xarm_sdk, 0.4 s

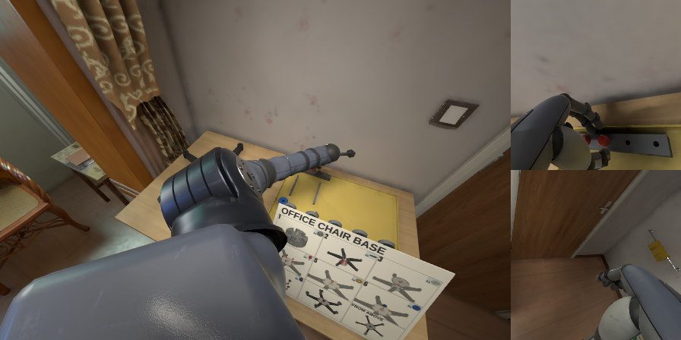R 463 -312 497, 0 0 -100, 100 0 0, 96, tips 15 -12 123, 21 106 124, 4 106 125, -13 107 122, -28 104 102. L 546 584 50, 0 0 -100, -24 -97 0, 29, tips 15 -25 124, 23 -69 126, 6 -69 126, -10 -40 66, -21 -39 60. Base. Head 72 48. Camera 76 75 736, 21 63 -74, 95 -32 0
right.set_servo_cartesian([462.9, -311.7, 497.5, -180.0, 0.0, 90.0])
right.set_gripper_position(850)
right.move_thumb(14.9, -12.0, 123.1)
right.move_index(21.1, 105.6, 124.2)
right.move_middle(3.9, 106.3, 125.3)
right.move_ring(-12.5, 106.7, 121.6)
right.move_little(-28.2, 104.4, 102.2)
left.set_servo_cartesian([546.1, 583.8, 49.7, 179.8, 0.2, -13.8])
left.set_gripper_position(253)
left.move_thumb(15.2, -25.2, 124.2)
left.move_index(23.3, -68.6, 125.8)
left.move_middle(6.1, -68.8, 125.6)
left.move_ring(-10.0, -40.2, 66.1)
left.move_little(-21.2, -38.6, 60.0)
base.move(0.0, 0.0, 0.0)
head.move(71.6, 48.0)

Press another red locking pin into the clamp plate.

right.set_servo_cartesian([462.4, -311.7, 497.7, -180.0, 0.0, 90.0])
left.set_servo_cartesian([546.4, 583.7, 44.3, 179.9, 0.1, -13.8])
left.set_gripper_position(203)
left.move_thumb(15.2, -29.2, 124.2)
left.move_index(23.3, -62.6, 125.8)
left.move_middle(6.1, -63.8, 125.6)
left.move_ring(-10.1, -40.3, 65.8)
left.move_little(-20.9, -38.6, 60.1)
base.move(0.0, 0.1, 0.0)
